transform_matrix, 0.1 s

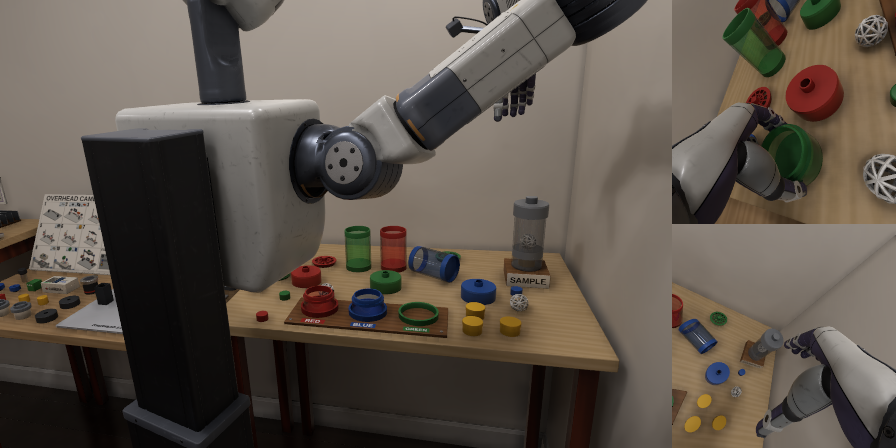R 524 -339 1303, 0 0 -100, 100 0 0, 96, tips 15 -12 123, 21 106 124, 4 106 125, -13 107 122, -28 104 102. L 524 297 854, 0 0 -100, -70 71 0, 74, tips 15 -3 125, 24 -92 126, 6 -92 125, -10 -40 65, -22 -39 59. Base. Camera -520 -517 1391, 83 47 -30, 48 -87 -5
right matrix: -0.001 1.000 -0.001 0.524 1.000 0.001 0.001 -0.339 0.001 -0.001 -1.000 1.303; gripper: 0.096; thumb: 0.015 -0.012 0.123; index: 0.021 0.106 0.124; middle: 0.004 0.106 0.125; ring: -0.013 0.107 0.122; little: -0.028 0.104 0.102
left matrix: -0.709 -0.705 -0.003 0.524 -0.705 0.709 -0.001 0.297 0.003 0.001 -1.000 0.854; gripper: 0.074; thumb: 0.015 -0.003 0.125; index: 0.024 -0.092 0.126; middle: 0.006 -0.092 0.125; ring: -0.010 -0.040 0.065; little: -0.022 -0.039 0.059
base: 0.000 0.000 0.000

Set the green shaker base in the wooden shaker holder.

left matrix: -0.709 -0.705 -0.003 0.524 -0.705 0.709 -0.001 0.296 0.003 0.001 -1.000 0.857; gripper: 0.058; thumb: 0.016 -0.030 0.123; index: 0.023 -0.080 0.126; middle: 0.006 -0.079 0.124; ring: -0.010 -0.040 0.062; little: -0.020 -0.039 0.057
